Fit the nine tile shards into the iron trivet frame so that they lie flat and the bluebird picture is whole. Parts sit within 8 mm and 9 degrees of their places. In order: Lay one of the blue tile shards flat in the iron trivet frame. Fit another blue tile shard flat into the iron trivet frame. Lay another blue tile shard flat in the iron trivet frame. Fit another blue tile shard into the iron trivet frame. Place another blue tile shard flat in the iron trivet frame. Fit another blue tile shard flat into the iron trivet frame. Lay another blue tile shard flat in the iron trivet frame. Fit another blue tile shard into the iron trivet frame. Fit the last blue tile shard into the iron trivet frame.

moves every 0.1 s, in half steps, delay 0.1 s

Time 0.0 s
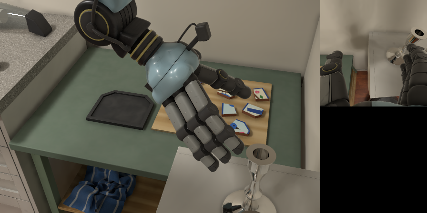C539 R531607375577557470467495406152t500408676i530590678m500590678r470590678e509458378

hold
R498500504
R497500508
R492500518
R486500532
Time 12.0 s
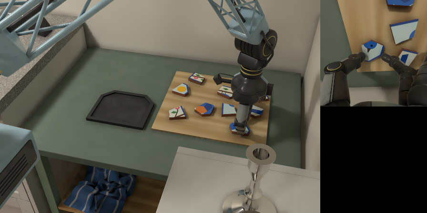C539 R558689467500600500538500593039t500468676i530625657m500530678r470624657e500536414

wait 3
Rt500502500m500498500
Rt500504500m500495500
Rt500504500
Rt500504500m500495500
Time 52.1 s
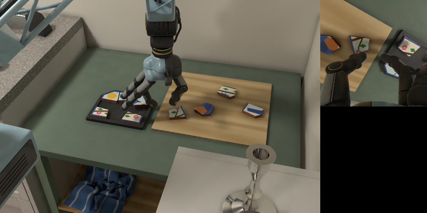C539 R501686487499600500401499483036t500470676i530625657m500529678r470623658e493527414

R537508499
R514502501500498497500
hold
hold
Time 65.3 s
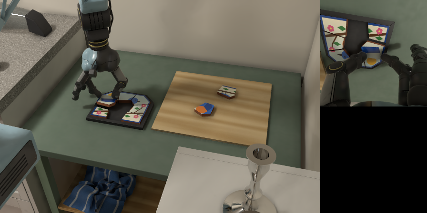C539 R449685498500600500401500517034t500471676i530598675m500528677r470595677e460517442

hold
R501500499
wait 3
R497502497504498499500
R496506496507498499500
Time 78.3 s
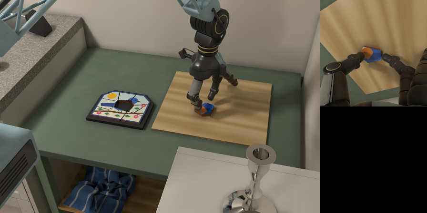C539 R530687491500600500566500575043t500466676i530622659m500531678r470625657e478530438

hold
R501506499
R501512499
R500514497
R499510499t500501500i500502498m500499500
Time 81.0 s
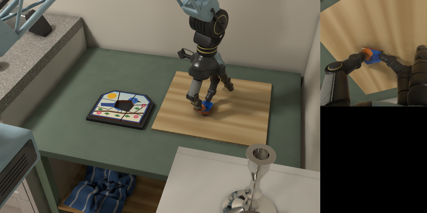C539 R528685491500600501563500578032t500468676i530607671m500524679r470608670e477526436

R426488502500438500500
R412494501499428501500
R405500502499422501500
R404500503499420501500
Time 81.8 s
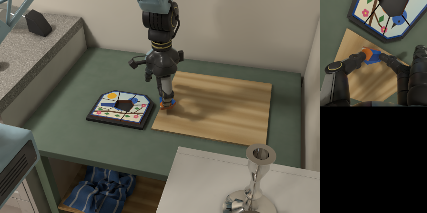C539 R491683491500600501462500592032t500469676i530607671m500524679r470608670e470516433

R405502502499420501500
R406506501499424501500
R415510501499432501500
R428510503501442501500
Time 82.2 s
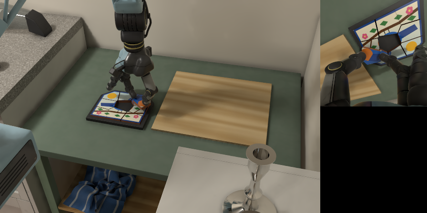C539 R471684492500600500417500556032t500469676i530607671m500524679r470608670e466515435

R453508502501460501500
R475504499500480500500
R492502500499494501500
hold
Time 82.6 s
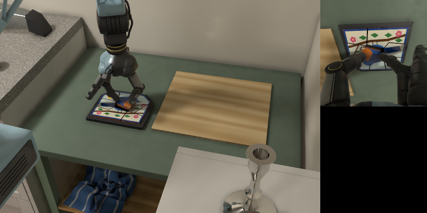C539 R462685492501600500406500533032t500469676i530607671m500524679r470608670e464515437

hold
hold
R496502504499500501500
R493504507496500501500
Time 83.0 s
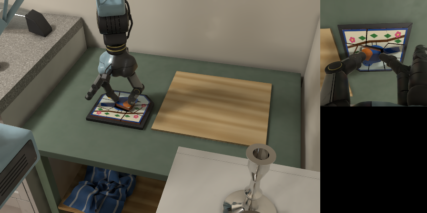C539 R462685492500600500406500533032t500469676i530607671m500524679r470608670e465515436

R493506507
R496508504
R499512499
R499514499
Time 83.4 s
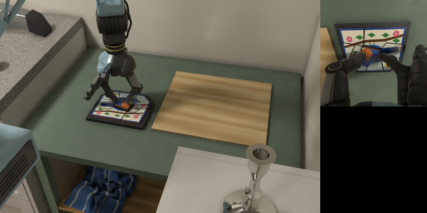C539 R461687493499600498406500533032t500469676i530607671m500524679r470608670e465517438

R499510501
R500506500t500508498
Rt500506498i500505496m500491497r500504497
Rt500502499m500500498r500505496
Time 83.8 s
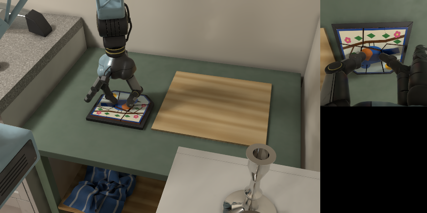C539 R461689493499600498406500534032t500468676i530607671m500524679r470608670e465519440

Rt500499500i500513490m500506500r500513490
Ri500514489m500506500r500514489
Ri500512491m500506500
Rm500502500
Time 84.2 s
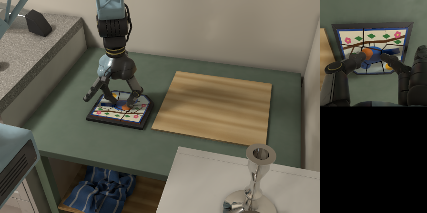C539 R461689493499600498406500533037t500468676i530615665m500529678r470620661e465518439

R500496500r500503497
R500490500i500505495r500502498
R500488500i500505496r500502498
R499486499t500498500i500505496m500502500r500504497
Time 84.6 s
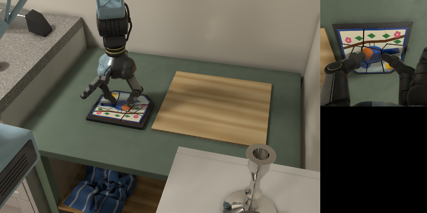C539 R461688493499600498406500533039t500468676i530620661m500530678r470622660e465517439

R497474497501500499500t500494500m500505500
R496456493506500497500t500491500i500503497m500508500r500502498
R491438484513500494500t500491500i500501499m500508500
R487430474519500491500m500506500
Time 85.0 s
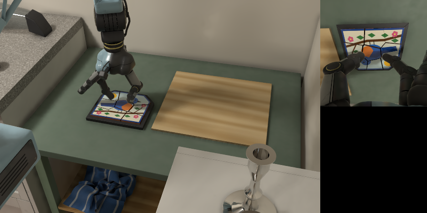C539 R461681492501600501406500533051t500462676i530625657m500536678r470625657e460509433

R485426468523498490500e431416444
R483428467525498489500e415420447
R487442471520500490500e414436464
R488460481515500492500e425456479
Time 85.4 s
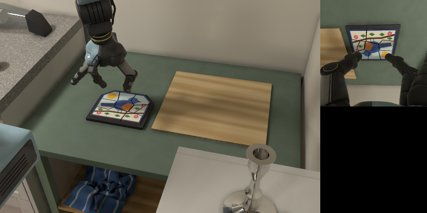C539 R458665486509598518406502533059t500458676i530625657m500540678r470625657e443492423

R492470485512500495500e434468486
R494470484510500496500e431472489
R492468483509500495500
R492470485510500493500
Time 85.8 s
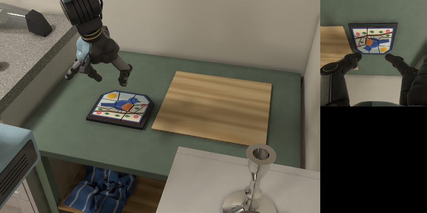C539 R456658482512595527406503534060t500458676i530625657m500540678r470625657e429486420

R494472487510500493500
R492470485512500495500
R495474488509500495500
R498482491504500496500
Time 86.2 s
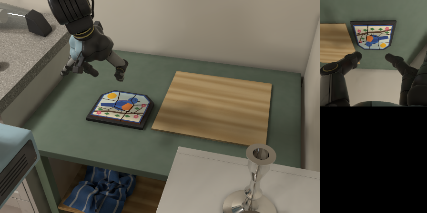C539 R455652479516592535406503534060t500458676i530625657m500540678r470625657e416482418

R499492496503500497500
hold
R500500500500500500500
hold
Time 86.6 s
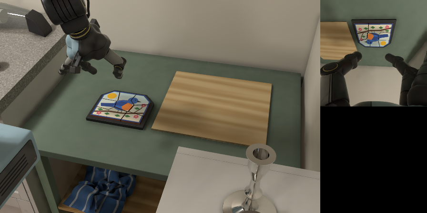C539 R454650479517591537406504534060t500458676i530625657m500540678r470625657e414482417

hold
hold
hold
hold
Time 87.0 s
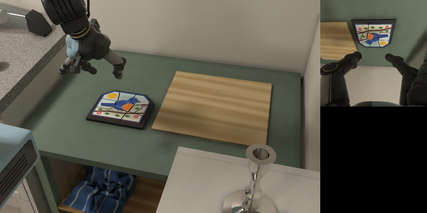C539 R454650479517592536406504534060t500458676i530625657m500540678r470625657e414482417

hold
hold
hold
hold
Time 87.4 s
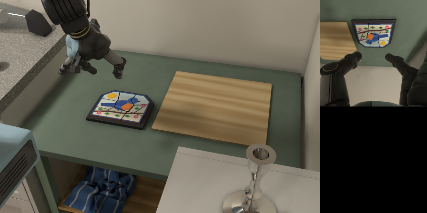C539 R454650479517592536406504534060t500458676i530625657m500540678r470625657e414482417

hold
hold
hold
hold
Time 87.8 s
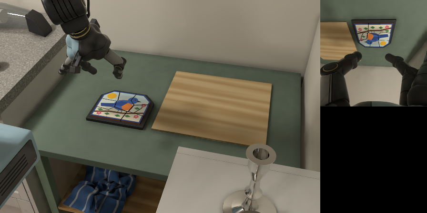C539 R454650479517592536406504534060t500458676i530625657m500540678r470625657e414482417

done
